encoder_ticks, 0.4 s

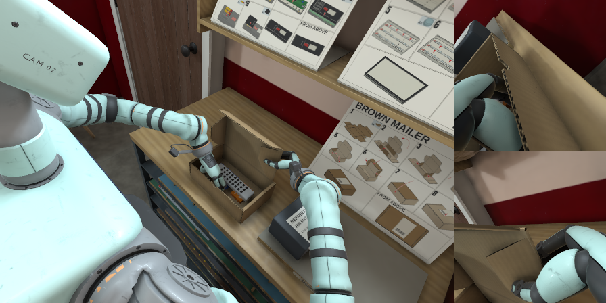R joints 36 46 -31 102 102 -45 54, 503 -79 1001, -20 89 -41, 98 20 -5, 6, tips 13 27 103, 18 45 104, 3 46 104. L joints 46 41 -54 109 92 -71 -6, 383 36 865, 0 -1 -100, -3 100 -1, 50, tips 13 -8 105, 18 -70 105, 3 -71 105. Torso joints 277. Base. Camera 43 -311 1536, 52 45 -72, 71 -70 7
2462,2577,1697,3203,3207,1533,2657,6,13,27,103,18,45,104,3,46,104,2570,2511,1432,3285,3091,1240,1976,50,13,-8,105,18,-70,105,3,-71,105,277,0,0,2048

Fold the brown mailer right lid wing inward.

2462,2577,1699,3199,3213,1530,2651,6,13,26,103,17,44,105,3,46,105,2552,2507,1437,3272,3090,1258,1942,34,11,-14,105,18,-70,105,4,-70,105,276,0,0,2048
